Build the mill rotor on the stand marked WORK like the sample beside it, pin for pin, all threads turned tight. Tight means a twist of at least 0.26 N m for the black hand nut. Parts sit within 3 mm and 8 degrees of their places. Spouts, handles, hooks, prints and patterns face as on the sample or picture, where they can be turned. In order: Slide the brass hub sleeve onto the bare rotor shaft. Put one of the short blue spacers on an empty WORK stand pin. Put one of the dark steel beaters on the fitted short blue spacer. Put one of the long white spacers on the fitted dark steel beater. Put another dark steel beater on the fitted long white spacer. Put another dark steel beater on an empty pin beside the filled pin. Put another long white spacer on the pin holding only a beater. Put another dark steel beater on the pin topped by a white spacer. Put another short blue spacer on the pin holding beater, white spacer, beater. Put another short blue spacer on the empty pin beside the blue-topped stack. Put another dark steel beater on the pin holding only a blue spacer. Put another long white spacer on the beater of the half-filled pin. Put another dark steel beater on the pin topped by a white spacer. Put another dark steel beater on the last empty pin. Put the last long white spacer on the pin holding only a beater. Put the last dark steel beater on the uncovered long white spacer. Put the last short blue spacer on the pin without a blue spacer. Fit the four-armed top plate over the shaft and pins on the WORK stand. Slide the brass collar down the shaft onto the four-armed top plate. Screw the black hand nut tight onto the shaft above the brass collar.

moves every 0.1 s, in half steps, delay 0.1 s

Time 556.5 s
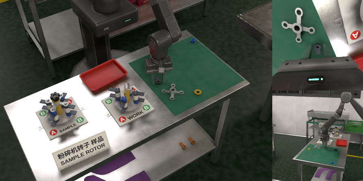C547 R517769515500600500401500483038e503632564

hold
hold
R499498503500500500479
hold
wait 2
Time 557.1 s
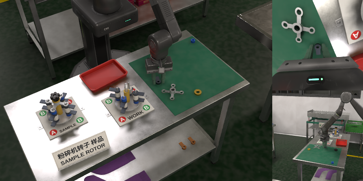C547 R517769515500600500401500483023e503632564

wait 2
R498492501500498500493
R498478501500498500504
R487456492500504500500
R471436478500510500500
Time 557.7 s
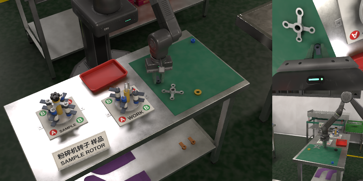C547 R517766515500600500401500483023e500629565

R453428468500516500500
R439428458500520500500
R430436450500522500500
R427442447500524500500
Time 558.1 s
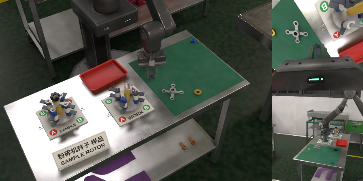C547 R505750507500600500400500496023e489622566

R426450445501524502500
R427460447501524502500
R439476458500522500500
R461494473500518500500
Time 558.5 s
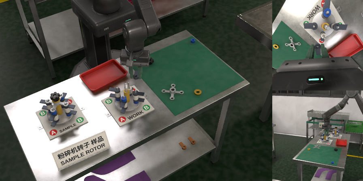C547 R489741495500600501401500515023e479621563

R480504486498512501500
hold
hold
hold
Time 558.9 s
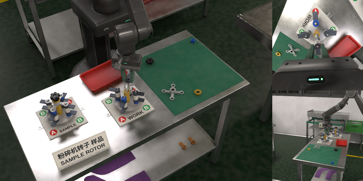C547 R485741492500600500402500522023e478622562

hold
R499498503
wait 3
R501506504500502500500
R501514504500504500500
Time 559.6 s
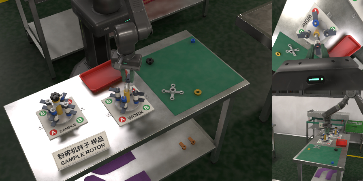C547 R485742492500600500403500522023e478622561

R501518502
R499520503
R499530503
R499540503
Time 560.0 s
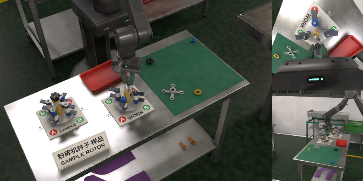C547 R485747492500600500403500523023e479625559

R499532503
R501516502
hold
R499500503
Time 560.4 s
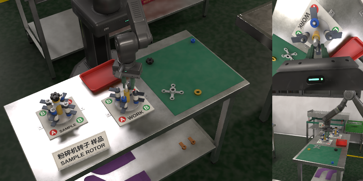C547 R485752492500600500403500523023e480627557

hold
hold
R499500503500500500513
hold
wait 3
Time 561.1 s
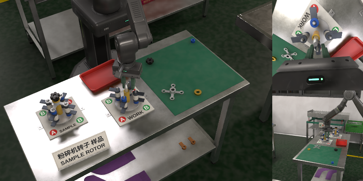C547 R485752492500600500403500523036e480627557

hold
R501494502
R501480502
R503462501
R505446507
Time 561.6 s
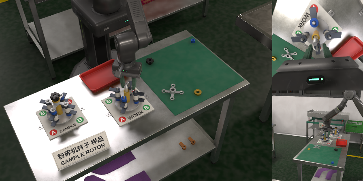C547 R485749492500600500403500523036e479625559

R512440517
R535456545
R558480571
R573496587
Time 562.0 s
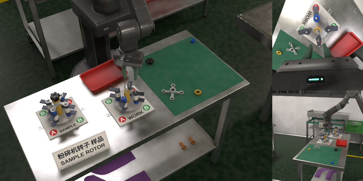C547 R491739499500600500403500523036e481617568

R575504595
R575508595
R577512594
R577516594
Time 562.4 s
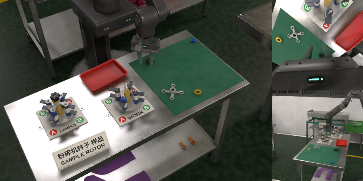C547 R507741519500600500403500523036e490613580

R574516593
R573518593
R574520593
R574522593
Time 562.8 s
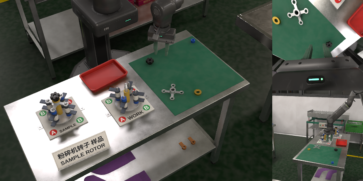C547 R525745540500600500403500523036e500612590

R574522593
R573524593
R574524591
R572526591
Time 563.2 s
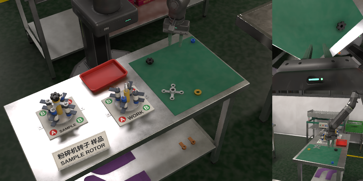C547 R541750561500600500403500523036e511614600

R571528590
R570530586500498500500
R564532580
R546528558502500499500
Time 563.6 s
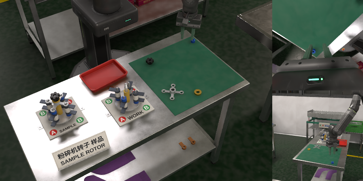C547 R558757580500600499403500523036e523619611

R527522535
R512512515
hold
hold
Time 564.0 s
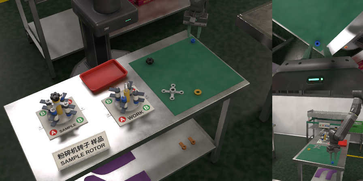C547 R563761587500600500403500523036e527622613

hold
hold
R497498499
R497498497
hold
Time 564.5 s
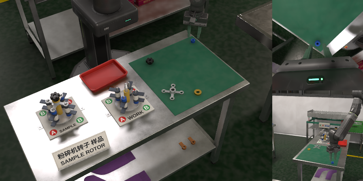C547 R563761587500600500403500523036e526622613

hold
hold
R498510501
R498522501
R498526501
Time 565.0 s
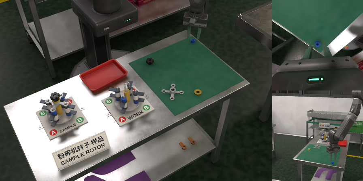C547 R563764587500600500403500523036e528624613

R498524501
R498520501
R498512501
R498504501
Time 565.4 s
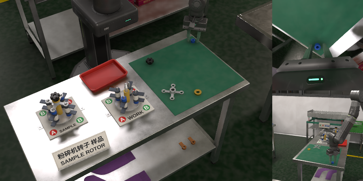C547 R563769587500600500403500523036e531627612

hold
hold
R498500501500500500479
hold
hold
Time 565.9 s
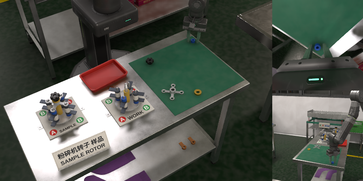C547 R563769587500600500403500523036e531627612

hold
hold
hold
R497494499499500498493
R494480496499500498504
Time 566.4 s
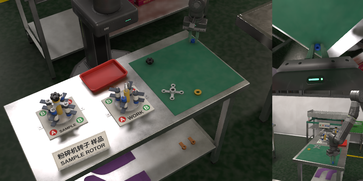C547 R563768587500600500403500523021e531627612

R488466489500500500500
R469454464
R447450438
R432454420
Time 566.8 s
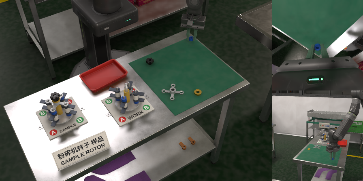C547 R557760579500600500403500523021e523620608

R427462413
R424468410
R424472408
R422474409
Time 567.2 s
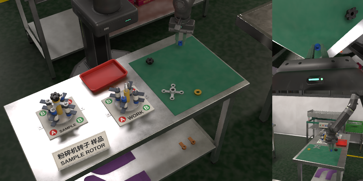C547 R540752559500600501403500523021e510615597

R422474409
R424476408
R424480408
R422480409
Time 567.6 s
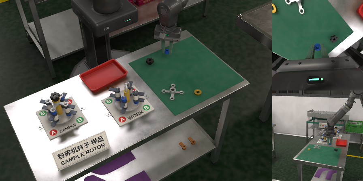C547 R523747538500600500403500523021e499613586

R422480409
R424482408
R424484408
R424486408
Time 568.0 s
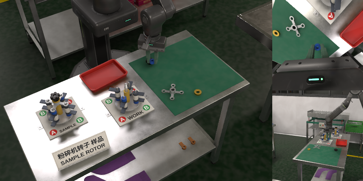C547 R504743514500600500403500523021e489615575

R424486410
R426488414
R431490418
R447494438
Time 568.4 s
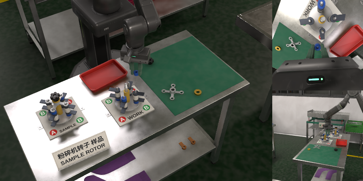C547 R488741495500600500403500523021e480620565

R467496461
R486498484
hold
hold
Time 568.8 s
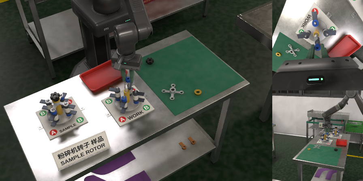C547 R485741492500600500403500523021e478622562

R501498502
hold
R501498504
hold
hold
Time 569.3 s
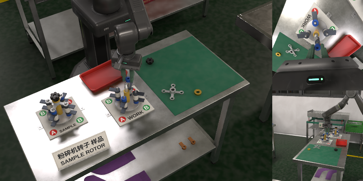C547 R485741492500600500403500523021e478622562

hold
R501506502
R501514502
R501518502
R501520502
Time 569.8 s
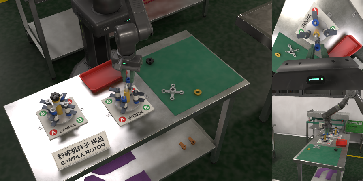C547 R485743492500600500403500523021e479623561

R501524502
R500524500
R500518500
R500510500
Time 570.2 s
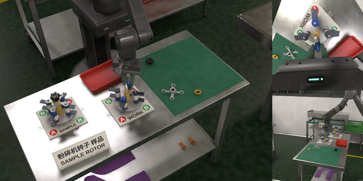C547 R485748492500600500403500523021e480626558

R500504500
hold
hold
hold
R500498500499500498521
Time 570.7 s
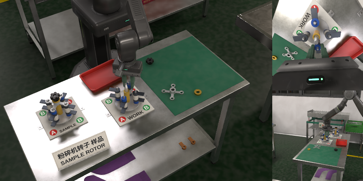C547 R485750492500600500403500523021e480626558

hold
hold
hold
R499498503
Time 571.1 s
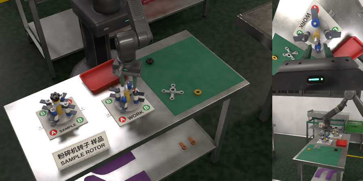C547 R485750492501600500403501523042e479626558

hold
R501490502
R501476502
R508456504500502500500
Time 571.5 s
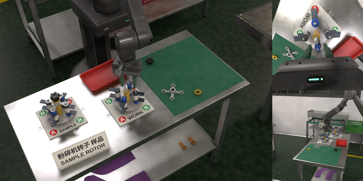C547 R485746492501600500403501523042e479625559

R523442507500508500500
R551450512500516500500
R580476517501524502500
R598506519501532502500
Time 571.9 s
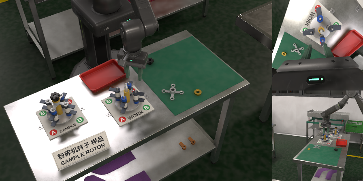C547 R496738494500600500406500534042e483621565

R600530520500536500500
R596544520500536500500
R594552520500538500500
R587556519499538498500
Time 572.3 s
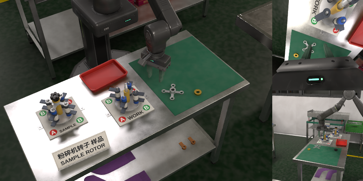C547 R518747498499600500420499559042e496628564

R577560516499534498500
R559554511500530500500
R537540508500526500500
R517522505499518498500
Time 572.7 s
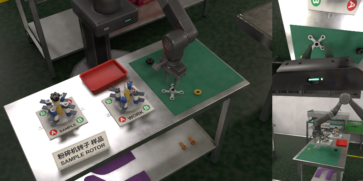C547 R532759500500600500436499577042e506636562

hold
hold
hold
hold
R498512501
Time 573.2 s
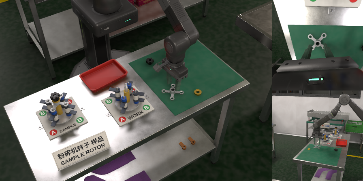C547 R532760501500600500438500579042e506637562

R498524501498500501500
R498526501
R499522503
R500518500
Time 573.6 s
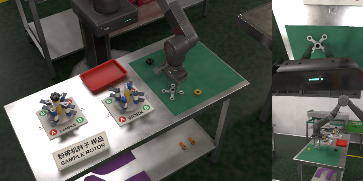C547 R532766501500600500438500579042e508640560

R500514500
hold
hold
hold
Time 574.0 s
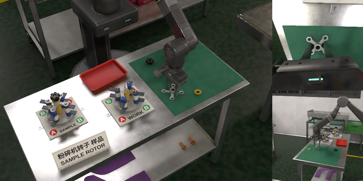C547 R532768500500600500438500579042e508642560

R499498503500500500479
hold
hold
hold
hold
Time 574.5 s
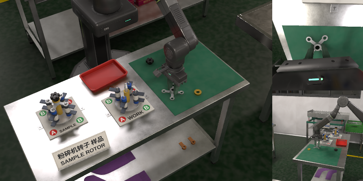C547 R532768501500600500438500579026e508641560

hold
R498490501500500500494
R497474499
R483452495500502500500
R459428487
R438416479500504500500
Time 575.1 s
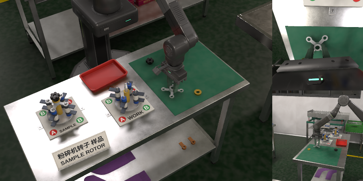C547 R529760500500600500439500579026e504635562

R425418473
R418426471500504500500
R414430471500506500500
R409434470500506500500
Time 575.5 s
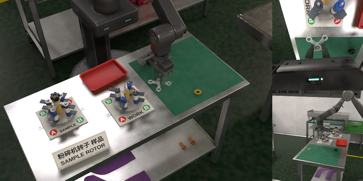C547 R512743493500600500442500581026e491625563

R406438467500506500500
R406448467500506500500
R409462468501504502500
R428482474501504502500
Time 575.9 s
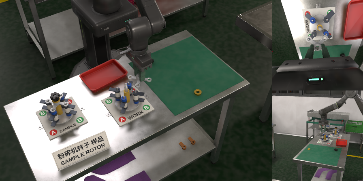C547 R492731486501600500445500584026e479622562

R457506485500504500500
R482514496
R494506500
hold
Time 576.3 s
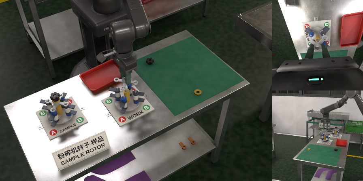C547 R483732483500600500447500585026e476623560

hold
hold
R501506502
R501514502498502501500
R501516502
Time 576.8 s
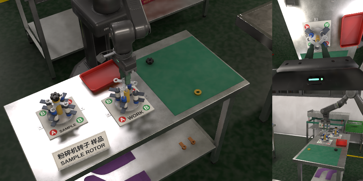C547 R483733483500600500447500585026e476623559

R501518502500500500500
R499530504
R499540503
R501534502
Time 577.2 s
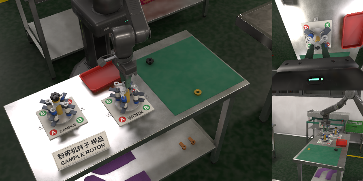C547 R483739483500600500447500585026e477626557

R501520502
R499510503
R498508501
R500504500
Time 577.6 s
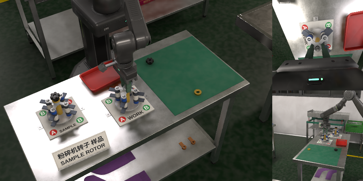C547 R483744483500600500447500585026e478628555

hold
hold
R499500503500500500520
hold
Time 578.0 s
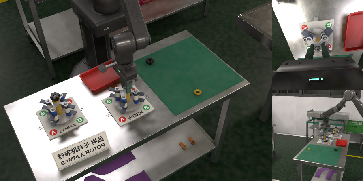C547 R483745483500600500447500585026e478628555

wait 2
R501498502
hold
R501488502
R501472502
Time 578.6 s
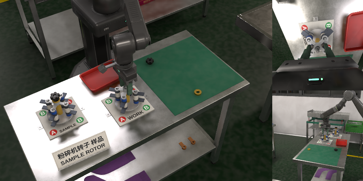C547 R483745483500600500448500585046e478628555

R510454503
R525438506500496500500
R553444513500492500500
R586472521500490500500
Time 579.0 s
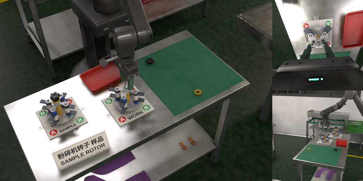C547 R487734483500600500446500584046e479623561

R606500525500488500500
R611518527500486500500
R610530525500484500500
R608538524500482500500
